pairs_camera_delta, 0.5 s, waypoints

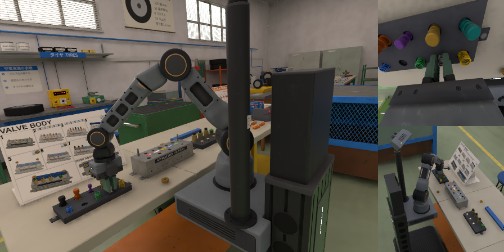R -283 214 755, 6 97 24, 66 -22 72, 11. Base. Camera 1262, -7 -97 -24

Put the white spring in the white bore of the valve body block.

position x=+3 y=-32 z=+2 rotation rx=+0.0 ry=+0.0 rz=+0.1 grip=-11
